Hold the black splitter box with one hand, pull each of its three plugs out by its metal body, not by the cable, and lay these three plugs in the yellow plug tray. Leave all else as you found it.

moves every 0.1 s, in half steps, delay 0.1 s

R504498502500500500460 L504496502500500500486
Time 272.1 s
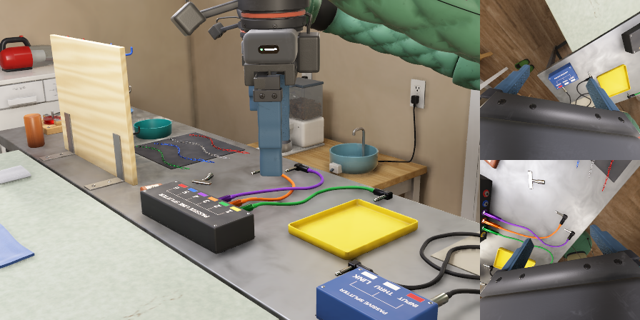C518 R507561552500600500513500599110e554523668 L508541403500600500513500599110e618532361

R501500492498494506460 L498502514500504500500e485498505
R498506480496486516460 L492512536500508500500e471504507
R494514461493480521460 L483526558500514500500e461500512
R494522446492476525460 L477534577500520500500
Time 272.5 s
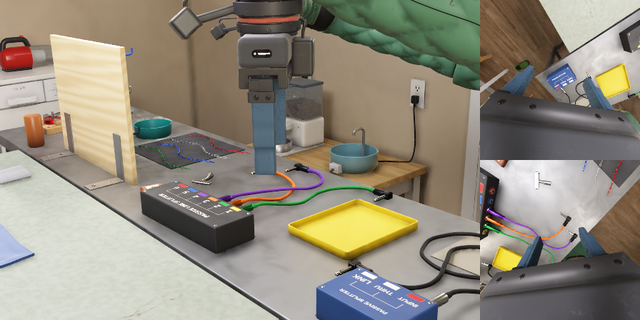C518 R507562549493600498507502600060e554524668 L507543407500600500517500599096e616532361

R493526432493474527469 L472540590500524500500
R493526428493472527500 L471542596500524500500
R493528422491472527500e474520457 L470542598502524501500
R494530420490472528500 L470544600501526503500e444458537
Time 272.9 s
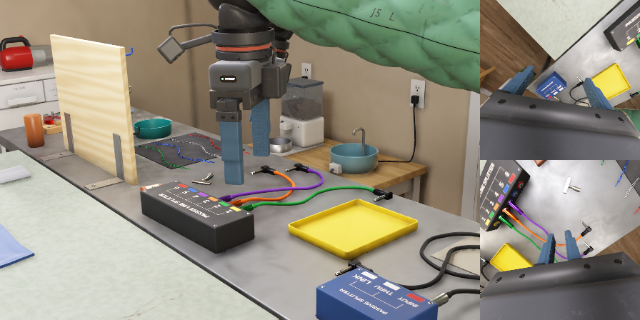C518 R504569532474596489484507598020e549528660 L499554428501600500536500593096e606526367

R496528420492472529500 L470542598501526503500e443458539
R494528420492472529500 L470542598500524500500e437462543
R494528420490472528500 L470544600500524500500e431466547
R495530418490472528500 L469546602502526501500e429470551
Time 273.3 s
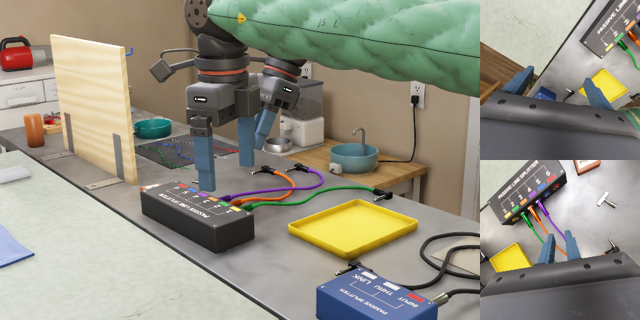C518 R503575516460589478465507593020e546530654 L493563446501600499550500586096e597520373

R495526422490472528500 L470542598502526501500e429474553
R496524420490470530500 L470542598501526503500e424478559
R496522431490472528500 L468542599501524503500e422480563
R498516447492474525500 L468544599502524501500e421486567
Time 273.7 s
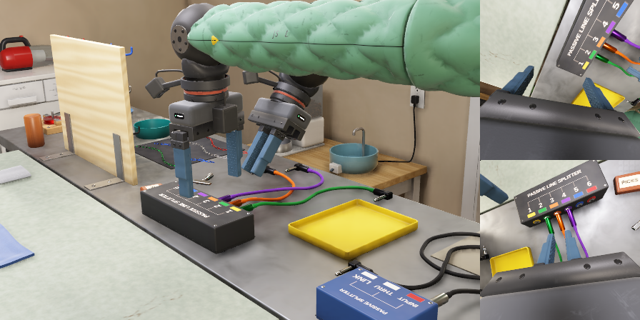C518 R502581500449578463445504584020e542536646 L486573467500600500566500575096e584514383

R501506466494482519500 L472538590500522500500e424502559
R503502486495492511500 L479530571499518502500e435526542
R503498497 L487518547501514503500e452528528
R502496501500500500500 L495506522502506501500
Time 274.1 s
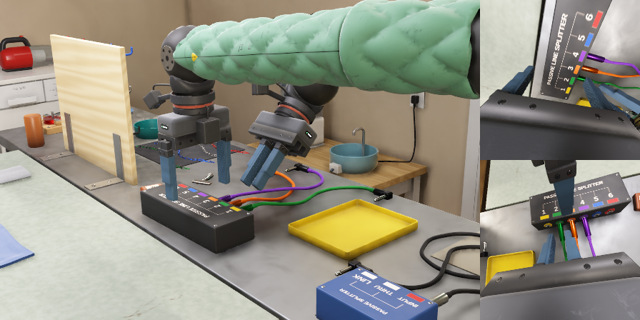C518 R501583493445570455436500577020e540540643 L480581484500600499576500565096e570513394

hold
hold
L502496501
hold
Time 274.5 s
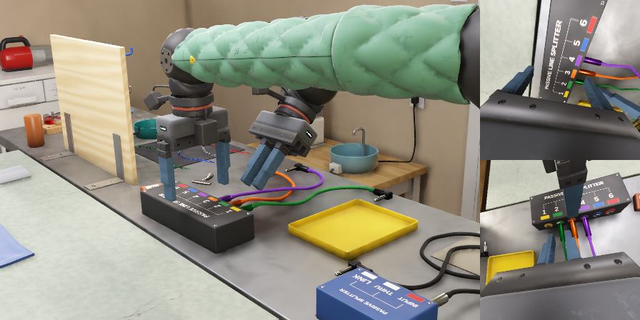C518 R501583493445571455437500577020e540540644 L479581485500600500577500564096e568514395

R501498503
R503496503 L504494502
hold
hold
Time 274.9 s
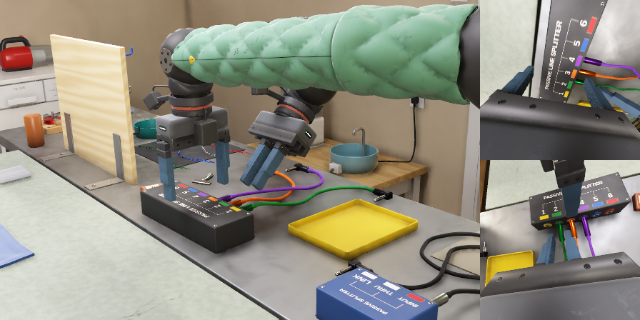C518 R501583494445571455437500577020e540540644 L479581485500600500577500564096e568514395

hold
R495510496500498500500 L503514503
R489522491499496502500 L503530503
R484532487 L504540502
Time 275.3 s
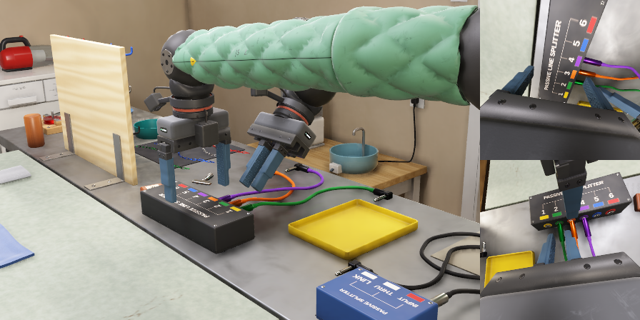C518 R500586493446571454436500576020e540542643 L480585485500600500577500564096e567516395

R486532488 L504536502
R487530488 L504520502
R491524490500500500500
R496512494
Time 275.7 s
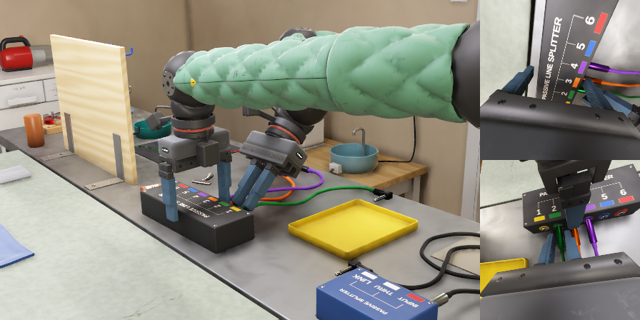C518 R497592490446570454435500576020e539546641 L480590485500600500577500564096e566518394

hold
hold
L501498503500500500460
L501498503500500500460
L502496501500500500460
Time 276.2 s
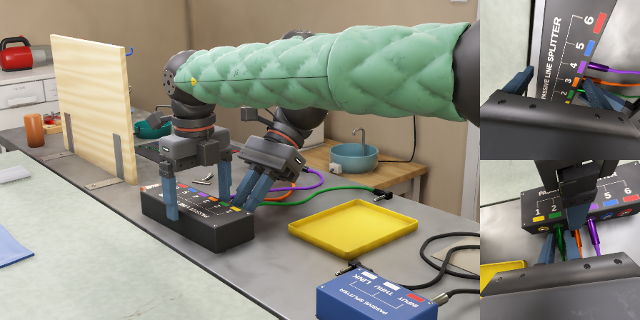C518 R496593489446571454435500576020e538548640 L480590485500600500577500564096e566518394

L504496502500500500460
L504496502500500500490
R504496502500500500480 L504496502500500500490
L504496502500500500490
hold
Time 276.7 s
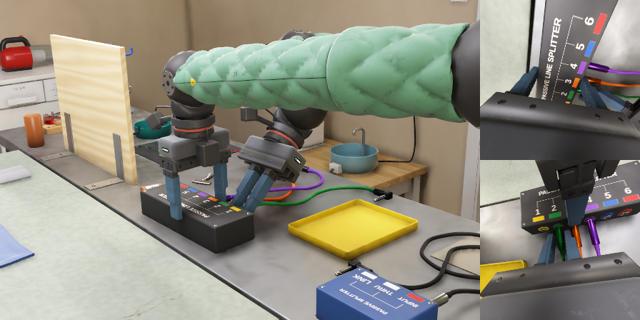C518 R496593489446571454435500576020e538548640 L480590485500600500577500564080e566518394

hold
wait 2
R505496504
R511494511
R521494517
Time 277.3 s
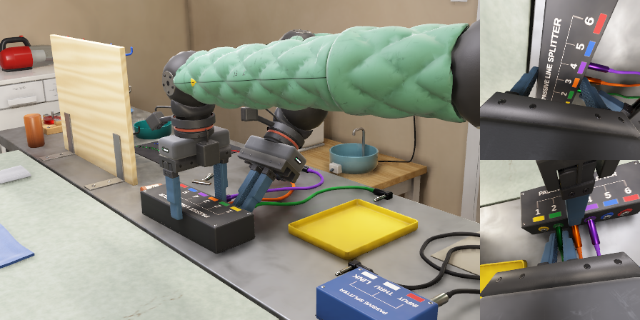C518 R497593489446571454435500576012e538548640 L480590486500600500577500564080e566518394

R529494525e505500519 L500496500499502502500
R534494527e506498522 L499496497e492498510
R532494526 Le492498510
R525494519
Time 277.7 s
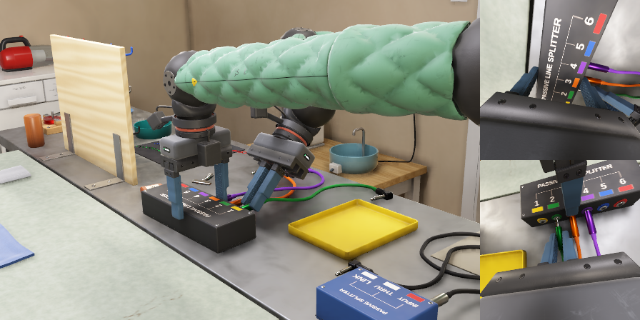C518 R502593494446571454435500576011e540547645 L480590486500600500577500564080e567517394

R513496510
hold
hold
hold
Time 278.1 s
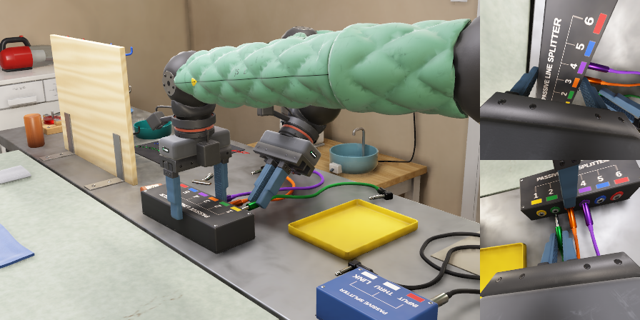C518 R503593495446571454435500576011e540546646 L480590485500600500577500564080e567517395

hold
hold
hold
R504496500
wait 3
R508490497500488500500
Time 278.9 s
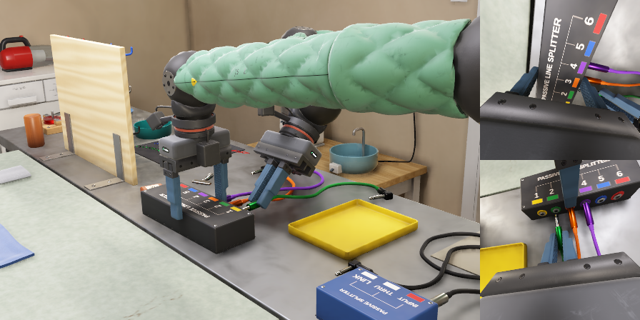C518 R504593495446571454435500576011e540546646 L480590485500600500577500564080e567517395

R515482489502476501500
R522474483503466499500
R530472475503462499500
R538470470503460499500e499490491
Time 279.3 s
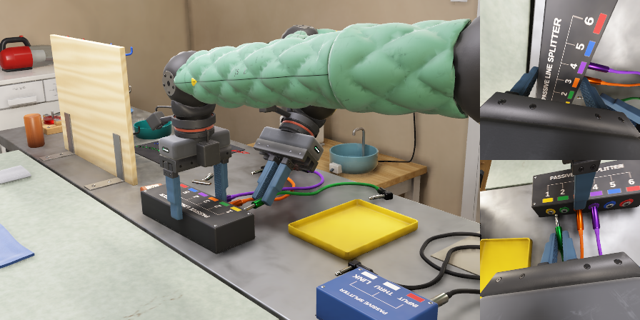C518 R507590492456572446422499563011e541545647 L480590485500600500577500564080e567517394

R546474463503460499500e496492483
R549480460503460497500
R552490457505460498500
R552494457504460500500
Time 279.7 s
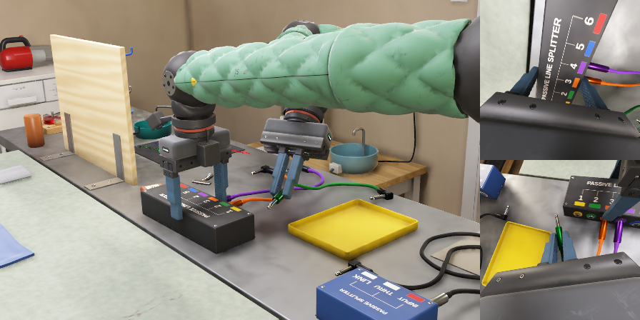C518 R516585484473574438407499538011e540543643 L480590485500600500577500564080e567517395

R552496459503458499500
R551502460503460499500
R548508462503460499500
R541518469503460499500
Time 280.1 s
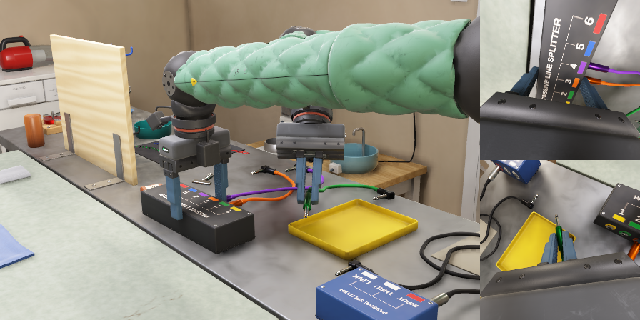C518 R526586475493576435400498509011e537548635 L480590485500600500577500564080e567517395

R530530480503460497500e488558467
R522532489503464499500
R514524497503472499500
R508522501503482499500
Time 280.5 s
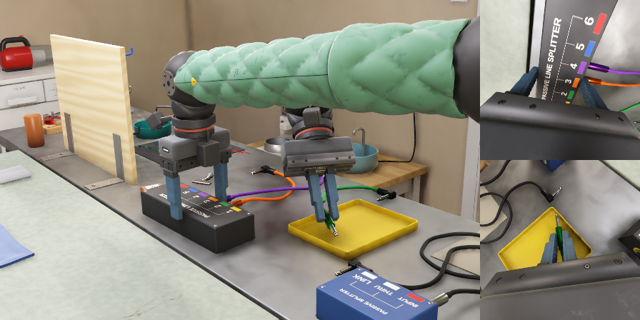C518 R532591471510577437401499484011e536555631 L480590485500600500577500564080e567517395

R504516502502494501500
R504510502
R504504502499500502510
R502500501500500500509
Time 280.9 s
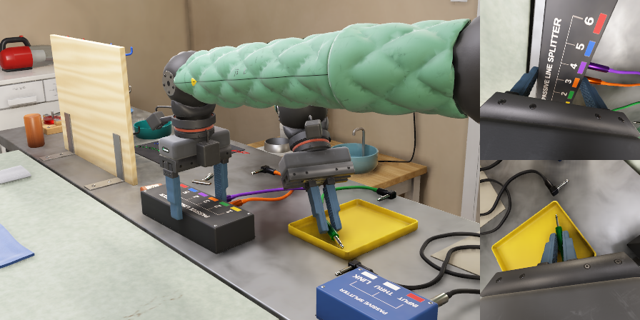C518 R532596471514578439403500477011e535560630 L480590485500600500577500564080e567517395

hold
hold
hold
hold
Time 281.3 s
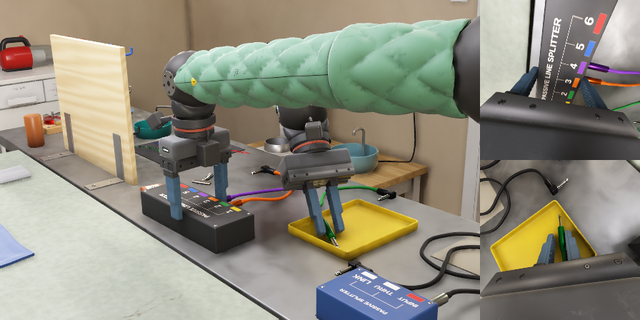C518 R532596471515578439403500477020e535560630 L480590485500600500577500564080e567517395

hold
hold
hold
hold
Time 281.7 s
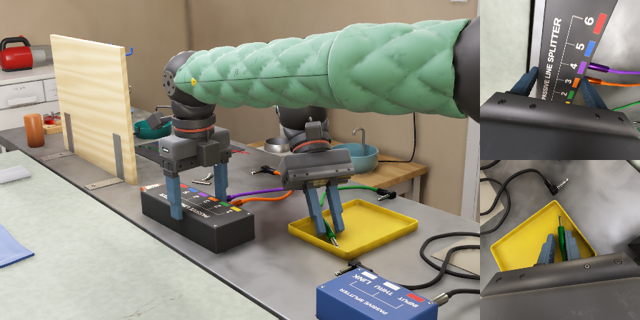C518 R532596471515578439403500477020e535560630 L480590485500600500577500564080e567517395

hold
R502486501
R502474501500502500500
R502460501497512501500
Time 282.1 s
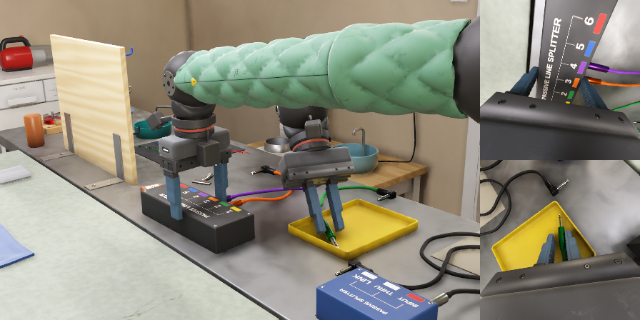C518 R532594471514578439403500477020e535559630 L480590485500600500577500564080e567517395

R497450503497524501500e504456506
R484446513497534501500
R470454525495538502500
R457472536495540502500
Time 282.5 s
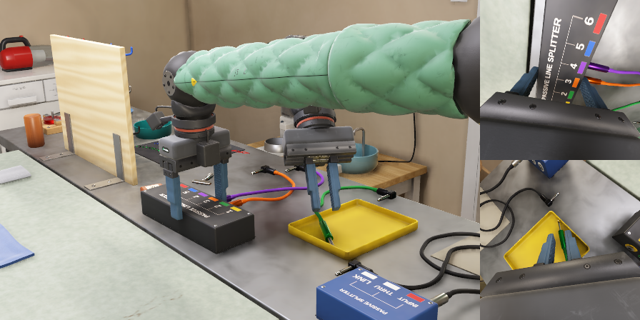C518 R530585472502577436400499496020e536550632 L480590485500600500577500564080e567517395

R449486544496540500500
R446496547497540501500
R447496545497540503500e511480531
R446496547497540503500e511480526
